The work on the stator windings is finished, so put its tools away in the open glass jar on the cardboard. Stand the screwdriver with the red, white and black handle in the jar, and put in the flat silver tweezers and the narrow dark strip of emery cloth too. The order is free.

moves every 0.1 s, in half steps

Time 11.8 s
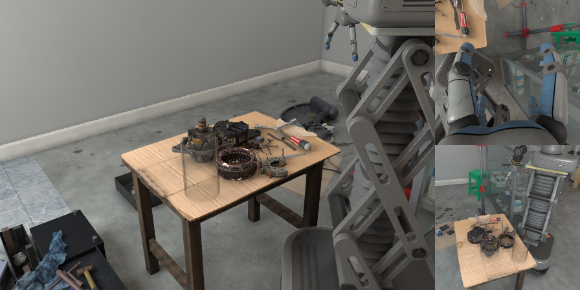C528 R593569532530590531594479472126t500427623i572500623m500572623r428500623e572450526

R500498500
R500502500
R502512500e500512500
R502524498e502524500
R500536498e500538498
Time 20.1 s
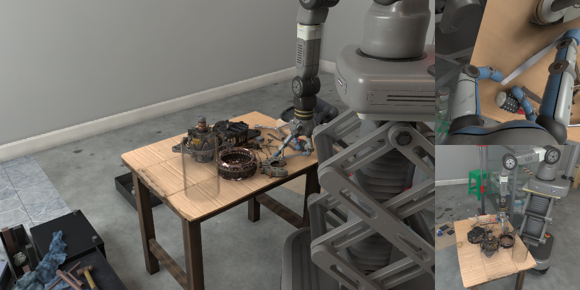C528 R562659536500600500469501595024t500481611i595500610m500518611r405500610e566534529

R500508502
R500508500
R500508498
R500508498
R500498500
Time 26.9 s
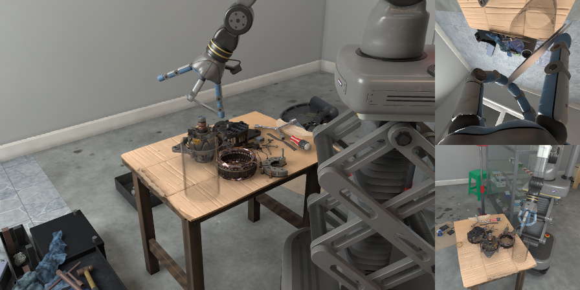C528 R478589482446584508486500401005t500491612i588500615m500510612r412500616e538479474

hold
hold
R502498502
hold
R498504502501500506500
R493510503501500515500
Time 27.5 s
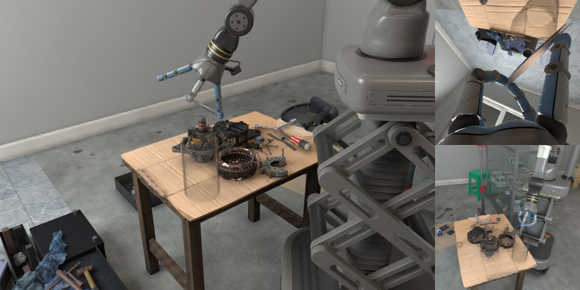C528 R478590482443582508486500401005t500491612i588500615m500510612r412500616e538480474

R487518506504500523500
R482522507505502529500
R478536508504502533500
R474550509505502538500
R478562508504500531500
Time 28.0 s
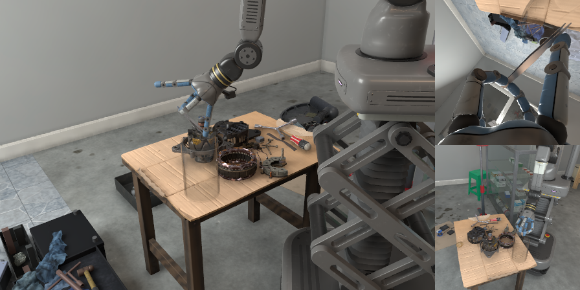C528 R471600484423563512485500401004t500492611i588500615m500510611r413500616e530494476

R485570503504500521500
R491566502502500513500
R496558501501500506500
R500542502
R502528500
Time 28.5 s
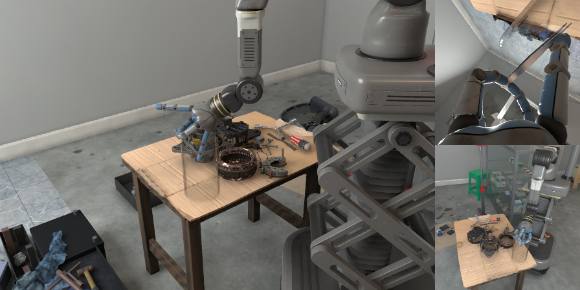C528 R469615485418556512485500401004t500492611i588500615m500510611r413500616e524514477

R504516501
hold
hold
R500498500
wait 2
R500496500
hold
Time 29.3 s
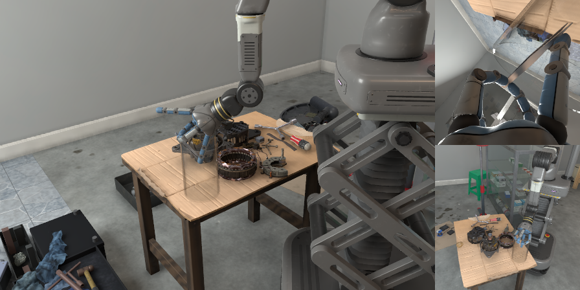C528 R469617484418556512485500401004t500492611i588500615m500510611r413500616e524516476

hold
Rt500503498i499500501
Rt500501499m500497498
Rt500499500i501500500m500501500
Rt500497500m500503500
Rt500495500m500505500
Rt500493500i504500497m500505500r497500498
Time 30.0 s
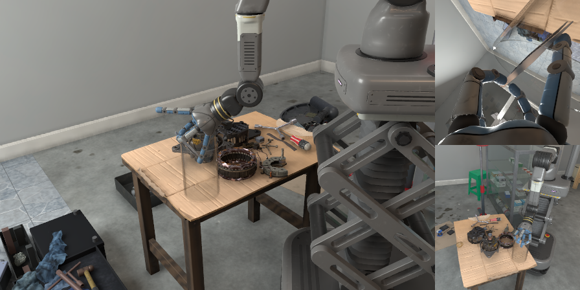C528 R469616484418556512485500401010t500489611i588500615m500512611r413500616e524516476

Rt500494500i506500496r495500496
Rt500495500i506500495
R502496502i505500496
R502486502r497500497
R502470500r497500497
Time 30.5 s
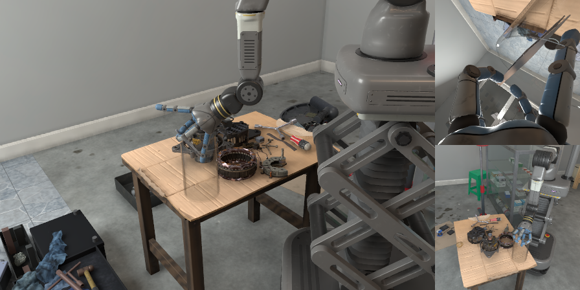C528 R469615485418556512485500401019t500483611i594500610m500515611r410500614e524515477

R502454500t500501500i502500498r496500497
R504442501500500498500r497500497
R504436501499500496500t500502500i501500499
R506434499497500493500i502500498r497500497
R506442501499500494500i503500497r497500497
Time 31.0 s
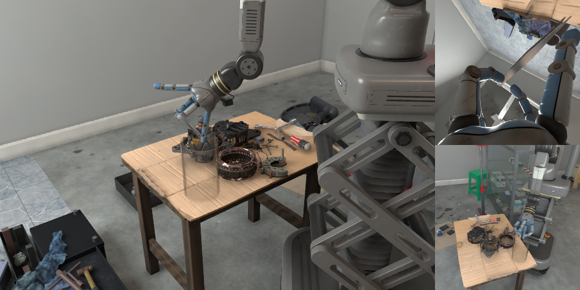C528 R470599484420559512485500401017t500484611i594500610m500515611r410500614e527500476

R506452501499500494500t500501500
R506470501499500496500
R504486501
hold
hold
Rt500499501m500501501r495500496
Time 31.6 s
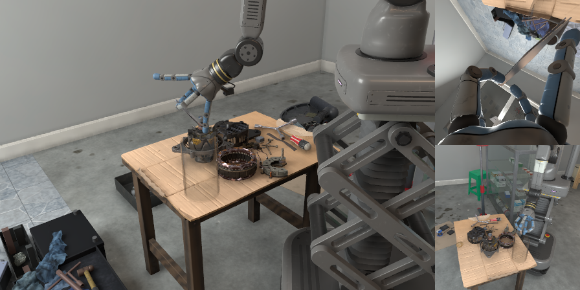C528 R470594484422561512485500401016t500485611i594500610m500515611r410500614e530493476

Rt500491507m500509507
Rt500474513m500529514
Rt500456513m500547513r497500497
Rt500453505m500547505r498500498
Rm500534498r498500498
